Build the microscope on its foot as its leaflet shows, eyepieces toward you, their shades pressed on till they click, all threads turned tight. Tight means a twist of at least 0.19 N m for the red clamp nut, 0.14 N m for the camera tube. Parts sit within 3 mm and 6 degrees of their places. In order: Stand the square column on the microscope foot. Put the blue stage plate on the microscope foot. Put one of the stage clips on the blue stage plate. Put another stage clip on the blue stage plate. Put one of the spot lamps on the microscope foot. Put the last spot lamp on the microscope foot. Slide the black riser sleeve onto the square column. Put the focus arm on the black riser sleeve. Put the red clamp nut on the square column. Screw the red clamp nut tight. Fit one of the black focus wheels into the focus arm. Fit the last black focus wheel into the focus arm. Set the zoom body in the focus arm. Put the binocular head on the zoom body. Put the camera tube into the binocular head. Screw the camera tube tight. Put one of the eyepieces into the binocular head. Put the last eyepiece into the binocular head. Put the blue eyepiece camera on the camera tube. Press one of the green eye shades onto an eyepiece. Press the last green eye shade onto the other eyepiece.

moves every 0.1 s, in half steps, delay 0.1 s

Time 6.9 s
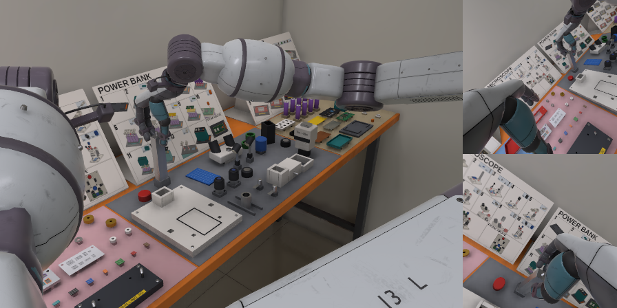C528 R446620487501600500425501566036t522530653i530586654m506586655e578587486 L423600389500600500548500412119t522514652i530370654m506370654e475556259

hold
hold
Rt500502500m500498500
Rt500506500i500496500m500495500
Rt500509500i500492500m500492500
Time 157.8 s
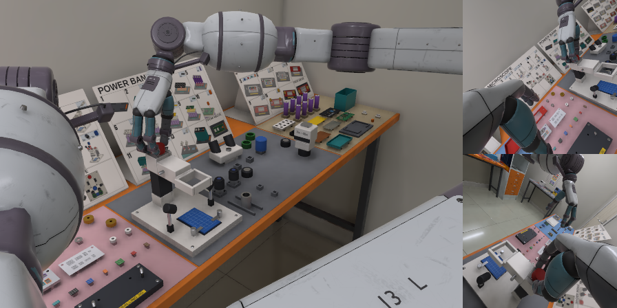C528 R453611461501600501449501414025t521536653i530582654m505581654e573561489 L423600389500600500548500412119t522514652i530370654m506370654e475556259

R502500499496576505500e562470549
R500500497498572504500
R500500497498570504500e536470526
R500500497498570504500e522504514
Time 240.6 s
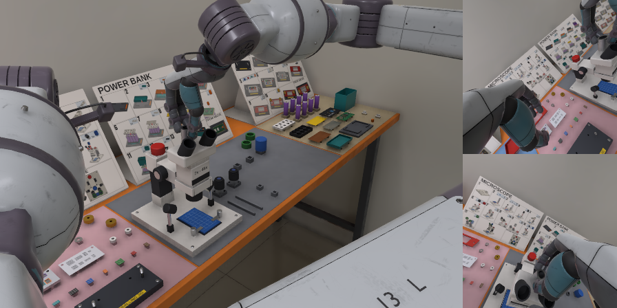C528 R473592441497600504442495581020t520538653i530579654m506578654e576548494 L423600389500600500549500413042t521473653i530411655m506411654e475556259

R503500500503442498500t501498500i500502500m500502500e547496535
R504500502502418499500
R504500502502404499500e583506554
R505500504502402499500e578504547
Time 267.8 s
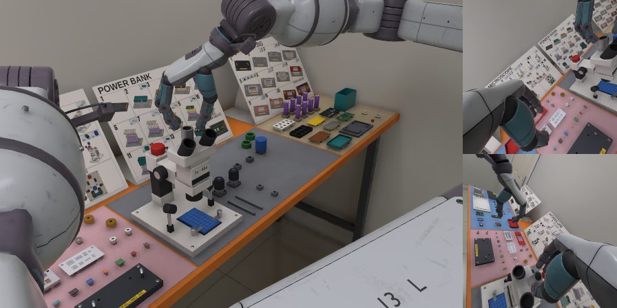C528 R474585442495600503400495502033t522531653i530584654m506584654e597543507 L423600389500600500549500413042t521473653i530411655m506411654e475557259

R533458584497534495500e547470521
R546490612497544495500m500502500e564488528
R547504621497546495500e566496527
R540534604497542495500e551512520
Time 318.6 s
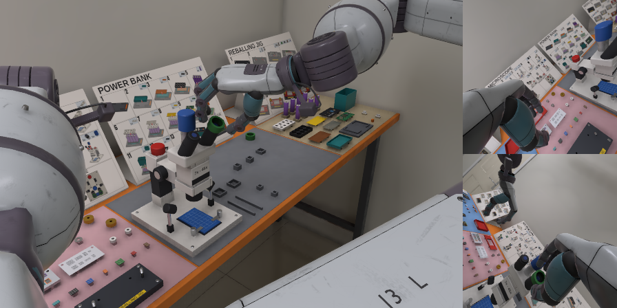C528 R491583435461584537413454514041t521527653i530589654m506589654e600537507 L423600389500600500549500413042t521473653i530411655m506411654e475556259

R506386505m500501500e516430498
R505384524497502500500e532430504 Le500502500
R507408561492506496500e559450517 Le500498500
R514442598490510493500e580480526
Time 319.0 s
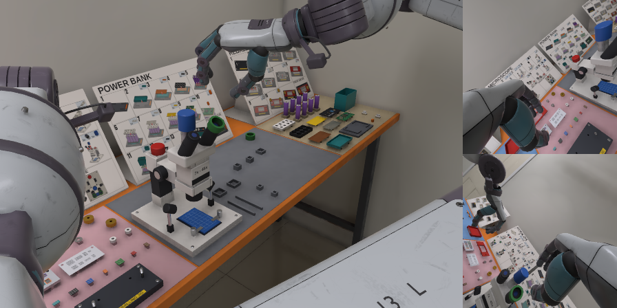C528 R492563436462585537413454515043t521526653i530590654m506590654e603527508 L423600389500600500549500413042t521473653i530411655m506411654e475557259

R516476626486514490500e596502535
R517492633484514492500e591512528
R517498633486514490500e586516524
R517500630486514490500e577516519
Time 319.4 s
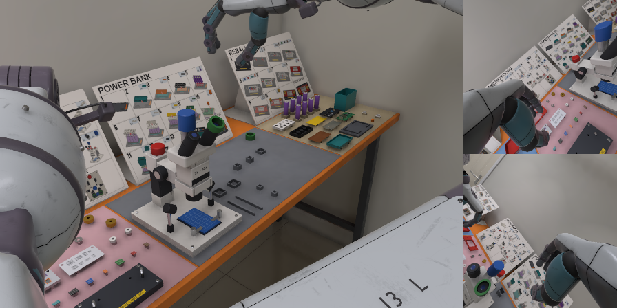C528 R496555459470590532412461527043t521526653i530590654m506590654e621525513 L423600389500600500549500413042t521473653i530411655m506411654e475556259

R516500629486514490500e572512515
R516498632487514492500e564510511
R518502632487514492500e557510508
R517498630487514492500e549510507
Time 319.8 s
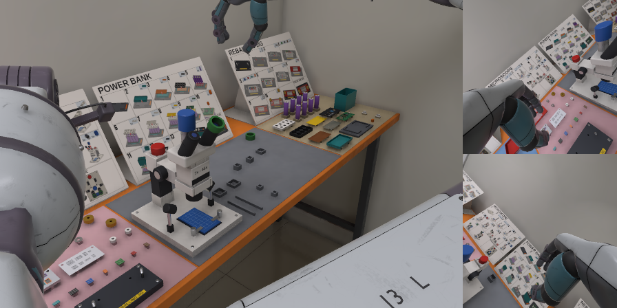C528 R501556489480595524413472540043t521526653i530590654m506590654e639528517 L423600389500600500549500413042t521473653i530411655m506411654e475557259

R517496630487514492500e537504503 Le500494500
R517502630486514490500e526502501
R516500632486514490500
R516496632487516492500
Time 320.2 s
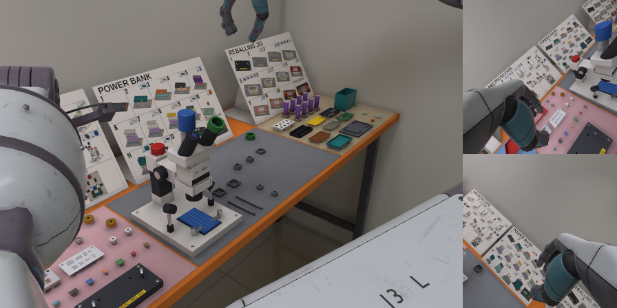C528 R505556515488598515416482551043t521526653i530590654m506590654e646529517 L423600389500600500549500413042t521473653i530411655m506411654e475556259

R517500630489516491500
R517502630489514491500e494498499 Le500502500
R517506630489514491500e489494498
R515518624489514491500e482500498
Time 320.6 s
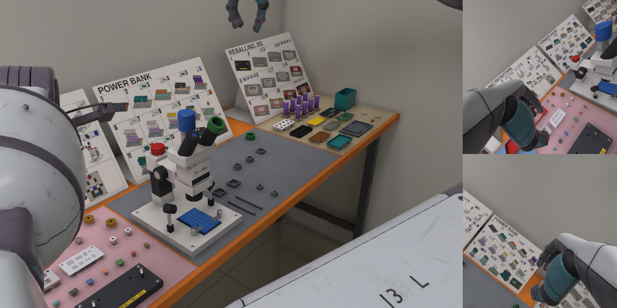C528 R510556542496600506421493561043t521526653i530590654m506590654e645529517 L423600389500600500549500413042t521473653i530411655m506411654e475556259

R513554597491510494500e486518500
R508592566495508496500
R504622534
R501630512e513552505
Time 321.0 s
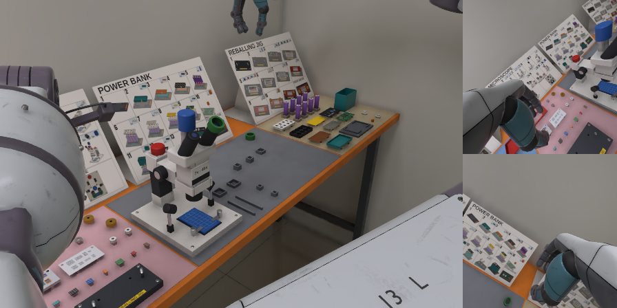C528 R512566559500600499425501566043t521526653i530590654m506590654e643533517 L423600389500600500549500413042t521473653i530411655m506411654e475556259

R500632500e515550504
R500630497e510550503
R500628497e506550501
R500630497e504552499
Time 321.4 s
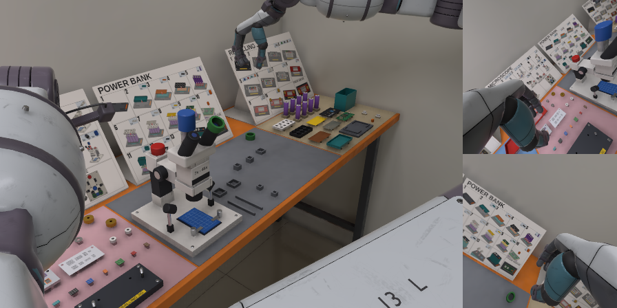C528 R513596560501600500425501566043t521526653i530590654m506590654e645546518 L423600389500600500549500413042t521473653i530411655m506411654e475556259

R499632498e499550498
R499634498e498554497
R500624500e495550496
R500616500500500500500e489546495
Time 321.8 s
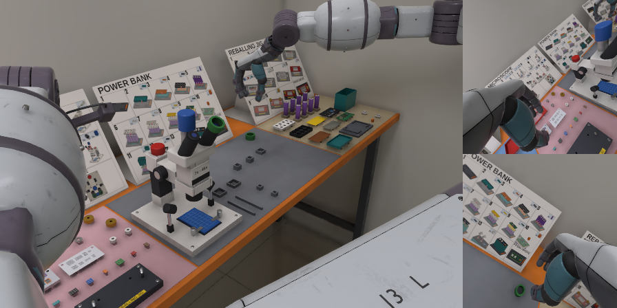C528 R513623560500600500425501566043t521526653i530590654m506590654e644556518 L423600389500600500549500413042t521473653i530411655m506411654e475556259

R500600500e491540494
R500582500e489534495
R502558499
R502538499
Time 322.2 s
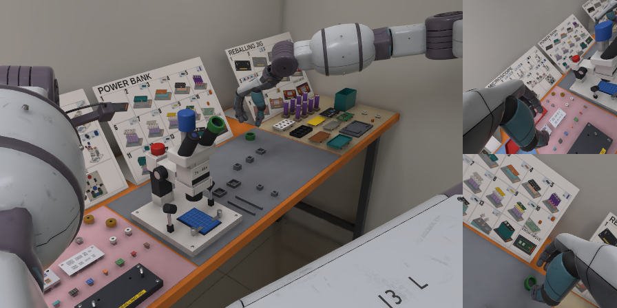C528 R513641560501600499425501566043t521526653i530590654m506590654e642562517 L423600389500600500549500413042t521473653i530411655m506411654e475556259

R500518500
R500506500
hold
hold
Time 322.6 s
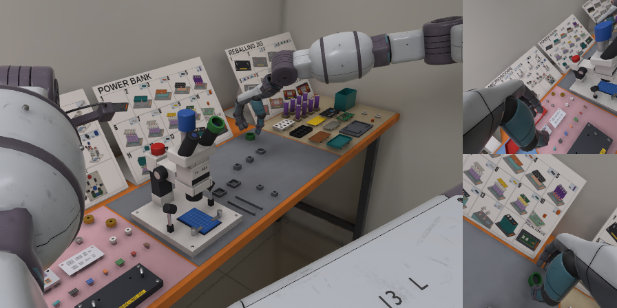C528 R513646560500600500425501566043t521526653i530590654m506590654e642565516 L423600389500600500549500413042t521473653i530411655m506411654e475556259

R500514500
R500528500
R500534500
R500528500
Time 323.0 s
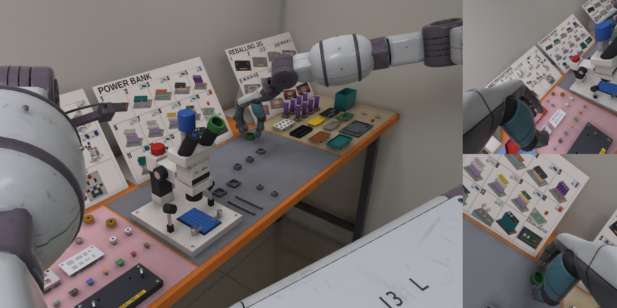C528 R513650560500600500425501566043t521526653i530590654m506590654e641566516 L423600389500600500549500413042t521473653i530411655m506411654e475556259

R500516500
hold
hold
Rt501501500i500499500m500499500
Rt501505500i500496500m500495500
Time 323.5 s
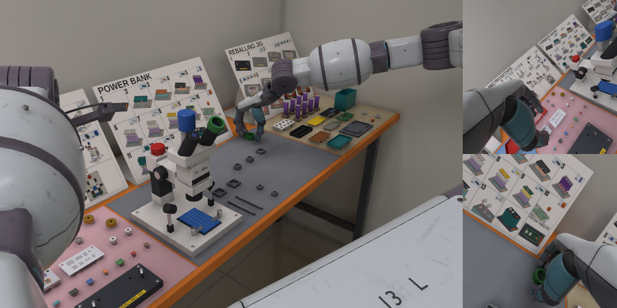C528 R513653560500600500425501566043t521526653i530590654m506590654e640568516 L423600389500600500549500413042t521473653i530411655m506411654e475556259

Rt500508500i500492500m500492500
Rt500510500i500490500m500490500
Rt500510500i500490500m500490500
Rt500500501i500499500m500499500
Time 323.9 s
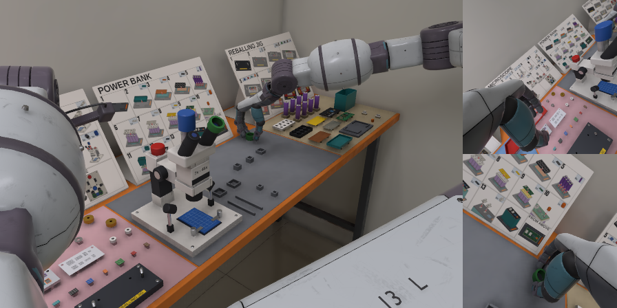C528 R513653560500600500425500566027t521534653i530581655m506581655e641568516 L423600389500600500549500413042t521473653i530411655m506411654e475556259

Rt501507498i499497499m500499499
Rt502517494i499491496m500496497
Rt502525492i499485495m501492497
Rt502519494i500487496m501493497
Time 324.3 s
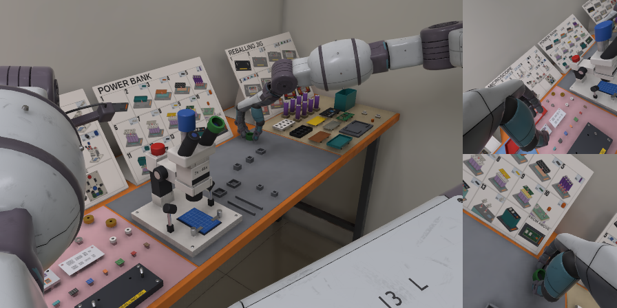C528 R513653560500600500425501566025t522536652i530580654m505581654e641568516 L423600389500600500549500413042t521473653i530411655m506411654e475556259

Rt501515496i500489497m501493498
hold
hold
R500482500
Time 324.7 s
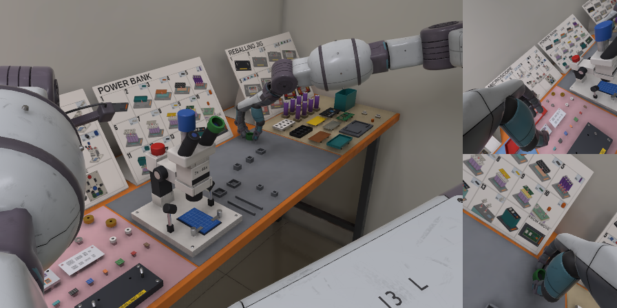C528 R513653560500600500425501566024t522536652i530580654m506581654e641568516 L423600389500600500549500413042t521473653i530411655m506411654e475556259

R500458500e508476504
R500424500t501517495m500492497e510462507
R500400500t501515496i499490498m500493498e513454508
R500382500t501517495i499489497e515452507
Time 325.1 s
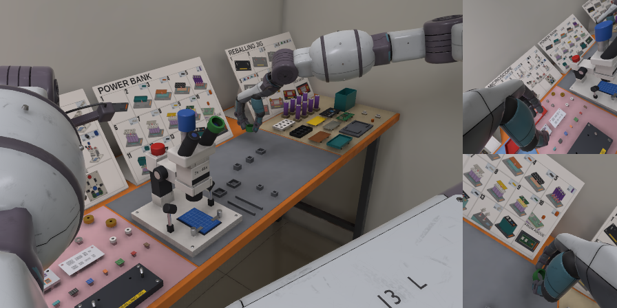C528 R513639560500600500425500566024t522536652i530580654m506581654e643562517 L423600389500600500549500413042t521473653i530411655m506411654e475556259

R500374500t501519494i499487496m501492497e512448506
R498370501t501522494i500486496m501491497e508448504
R498372501t501523493i500485495m501490496e507452503
R498370501e500448503
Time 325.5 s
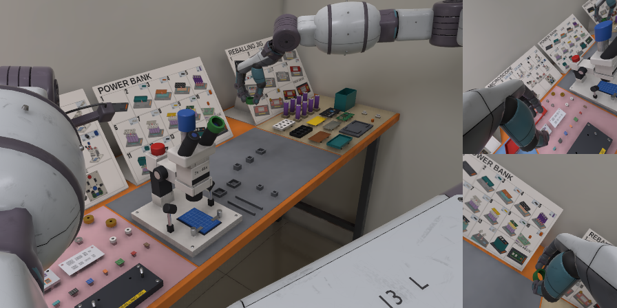C528 R513613560500600500425500566024t521536653i530579654m506581654e645551518 L423600389500600500549500413042t521473653i530411655m506411654e475556259

R500370500t501520494i499488496m500491497e498448501
R499368498e493448500
R498370494t502523493i499486496e492452499
R493386470503496500500e496458498
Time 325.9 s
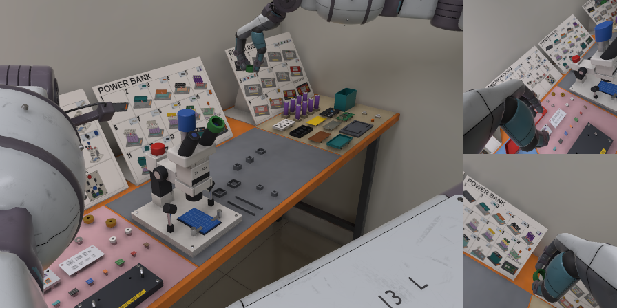C528 R513589560500600500425500566024t521536653i530579654m506581654e645543518 L423600389500600500549500413042t521473653i530411655m506411654e475556259

R487402440505494504500t501520494i500488496e503462498
R481442405509490506500t502523493i499486495m501490496e509476499
R478474383510488507500t501520494i499487496m501491497e507492500
R475494373512488506500t502523493i499486496e500498500
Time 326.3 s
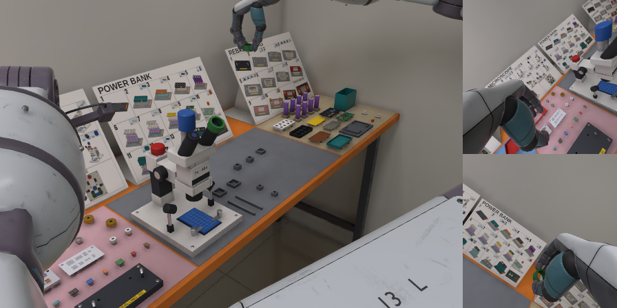C528 R509572546497600505422494562024t521536653i530579654m506581654e645536518 L423600389500600500549500413042t521473653i530411655m506411654e475556259

R477502371510488507500e497498500
R476502370510486507500m500490496e487500499
R476500370511486509500e479496498
R476506370512486506500e469500498
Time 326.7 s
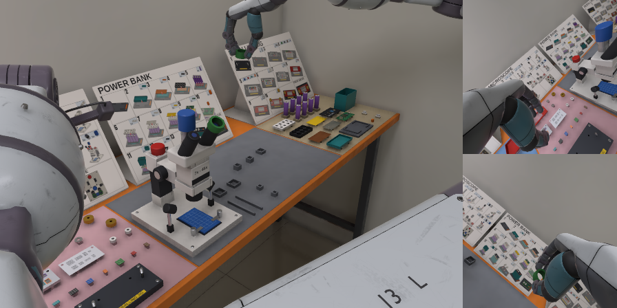C528 R504572520490599513417485554024t521536653i530579654m505581654e645535518 L423600389500600500549500413042t521473653i530411655m506411654e475556259

R474498371510486507500e463496497
R475502373510486507500e455500495
R477506371510488507500e447502494
R474500371511488509500e436494489
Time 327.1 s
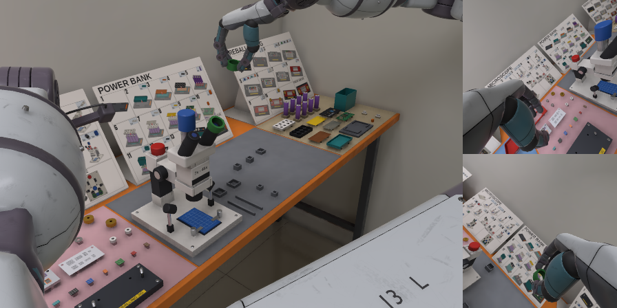C528 R498572494483596521414475544023t521536653i530579654m505581654e638535517 L423600389500600500549500413042t521473653i530411655m506411654e475556259

R476502370512486506500e429494487
R476498370513486508500e425496485
R477504371510486507500e419498479
R475502373511488509500e414494476
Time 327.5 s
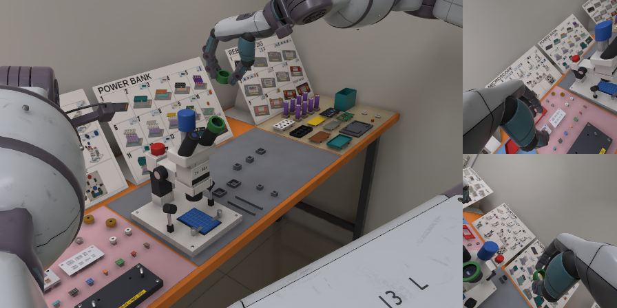C528 R492572467475593527412467534023t521536653i530579654m505581654e623534515 L423600389500600500549500413042t521473653i530411655m506411654e475556259

R475502373513488508500e406490469
R477502371513486508500e399496459
R477502371512486506500e399496455
R477512379510488507500e401502451
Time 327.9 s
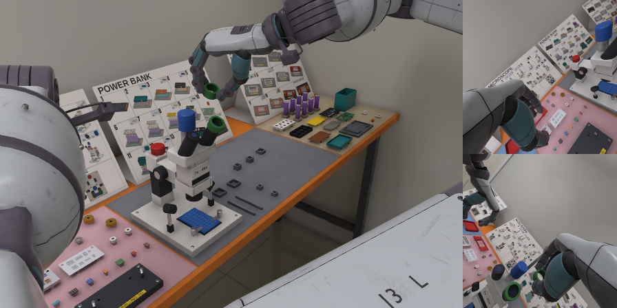C528 R486572438467588533411459521023t521536653i530579654m505581654e599533506 L423600389500600500549500413042t521473653i530411655m506411654e475557259

R479520392510488507500t501520494i500488496m501491497e412500450
R484542430t501523493i500486495e441518466 Le500498500
R491556470e470532485
R494558499500498500500e492540499
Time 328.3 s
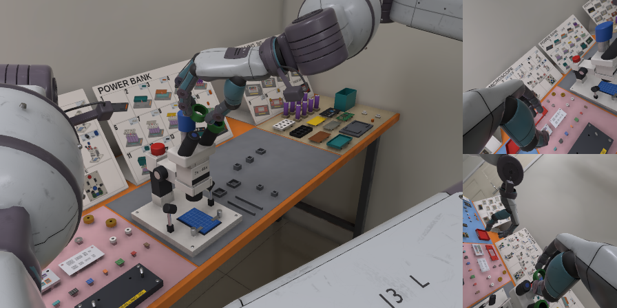C528 R482578422462585536412455514023t521536653i531579654m505581654e586534500 L423600389500600500549500413042t521473653i530411655m506411654e475555259

R491534509t500517495i499491497m501492497e501520502
R495518506t500515496i499492498m501493497
hold
hold
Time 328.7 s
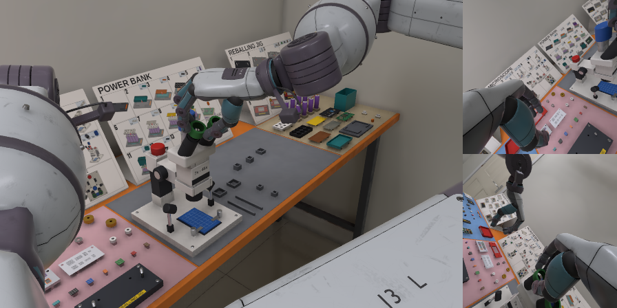C528 R481584423462585535412455513024t521536653i530579654m506581654e585539500 L423600389500600500549500413042t521473653i530411655m506411654e475556259

hold
hold
R500504503500500503500
R498506501
R497508502500500503500
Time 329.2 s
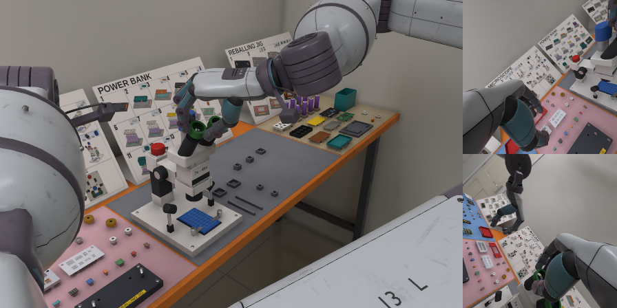C528 R481585423461585535412454513024t521535653i530579654m506581654e586540500 L423600389500600500549500413042t521473653i530411655m506411654e475556259

R497506502
R497506502
R498504501
R498504501t502516496
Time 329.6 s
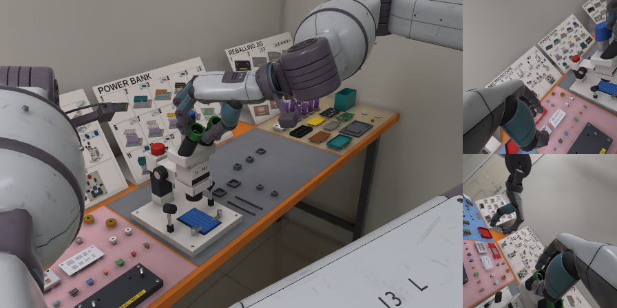C528 R480586424460585535413453513024t521535653i530579654m506581654e586541500 L423600389500600500549500413042t521473653i530411655m506411654e475556259

R498504501
R498506504
R498506504
hold
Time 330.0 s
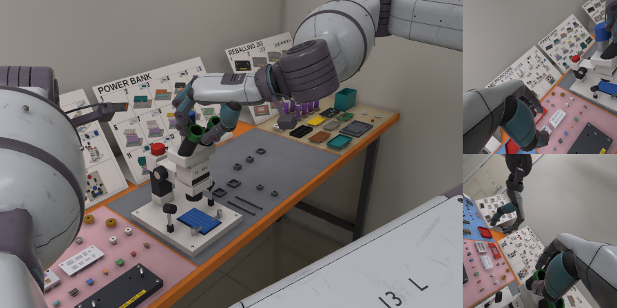C528 R480587424460585535413453513024t521535653i530579654m506581654e586542500 L423600389500600500549500413042t521473653i530411655m506411654e475556259

hold
hold
R498504501
R497508502
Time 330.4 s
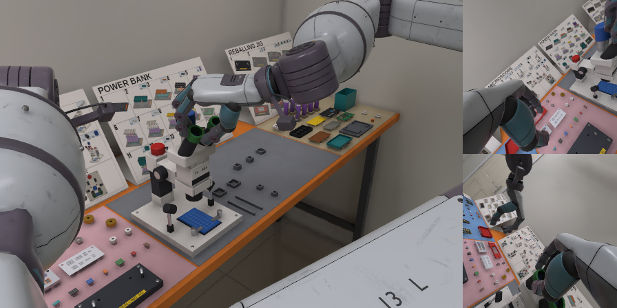C528 R480587424460585535413453513024t521535653i530579654m506581654e586542500 L423600389500600500549500413042t521473653i530411655m506411654e475556259

R495510503t501517495i499490497
R495512506t502520494i499488496m500492497
R493514507t502522494i499487496m500491497
R493516507t502523493i500486496m500490497
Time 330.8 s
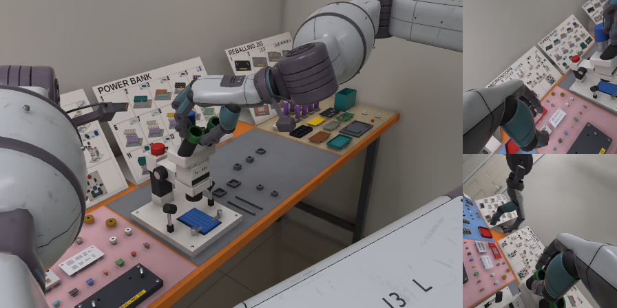C528 R479588424459584535413453513024t521536653i530579654m506581654e586543500 L423600389500600500549500413042t521473653i530411655m506411654e475556259

R491518509
R493520510
hold
hold
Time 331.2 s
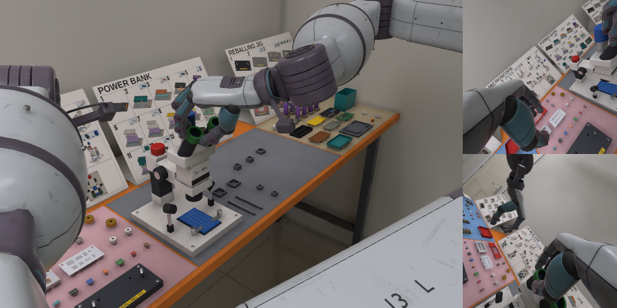C528 R479588424459584535413452513023t521536652i531579654m505581654e586543500 L423600389500600500549500413042t521473653i530411655m506411654e475556259

R496512508
R496506505e500496500
R498504504e500494500
R500502503e500496500
R500502503
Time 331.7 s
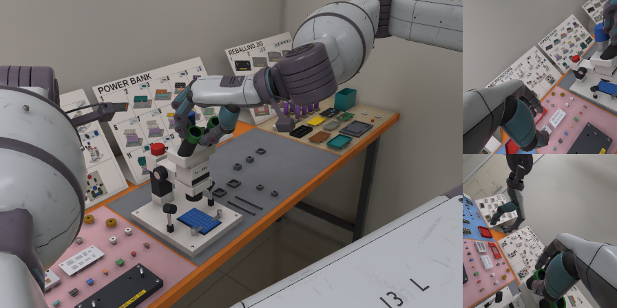C528 R479588424460584535413453513023t521536652i531579654m505581654e586542500 L423600389500600500549500413042t521473653i530411655m506411654e475556259

R500502503
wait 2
Rt502517495i499489497m501493498
Rt501506499i500496499m500498499
Rt500499500i500501500m500501500
hold
Rt500499500i500501500m500501500
hold
Rt500497500i500503500m500503500
Rt500493500i500508500m500506500
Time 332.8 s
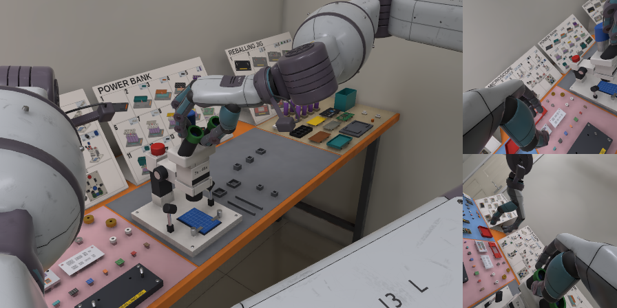C528 R479588425460585535413453513028t521534653i531581655m505583654e586542500 L423600389500600500549500413042t521473653i530411655m506411654e475557259

Rt500493500i499509500m500506500
Rt500496500i499505500m501503500
R502496499
R507484493
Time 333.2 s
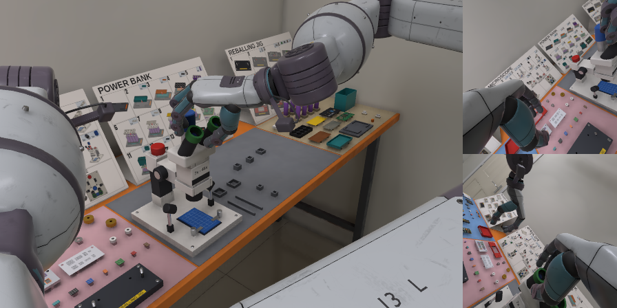C528 R479588425460585535413453513041t521527653i530589655m505589654e586542500 L423600389500600500549500413042t521473653i530411655m506411654e475557259

R515468490
R526452499498500497500e516466508
R537444518494500495500t500498500i500502500m500502500e538460519
R555458549488502487500t500494500i500506500m500506500e576466541
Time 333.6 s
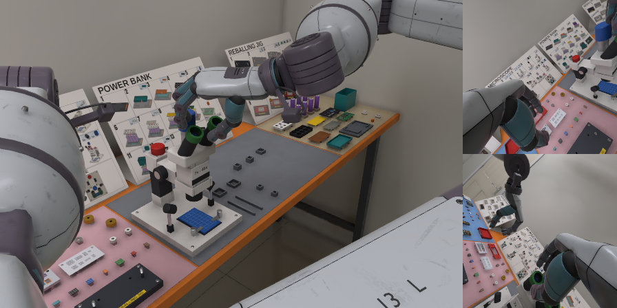C528 R483581424461585534412454514041t521527653i530589655m506589654e589536502 L423600389500600500549500413042t521473653i530411655m506411654e475557259

R572480574483504480500t500491500i500509500m500509500e606484555
R581494589479504478500t500489501i500510500m500511500e623496555
R584498590479504478500t500488501i500511500m500511500e633496552
R583498588478504476500t500488500i500511500m500511500e634496542
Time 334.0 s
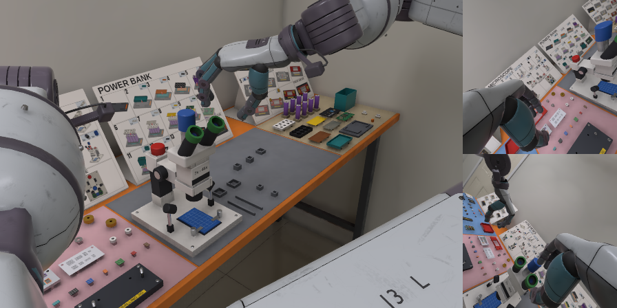C528 R499577438473593524408468521062t521517653i530599655m506600655e613535512 L423600389500600500549500413042t521473653i530411655m506411654e475557259

R583494588480504475500t500490500i500510500m500509500e636494535
R583502588480504475500m500506500e633504528
R580498588479504478500e629502518
R574512582480502480500e612508508
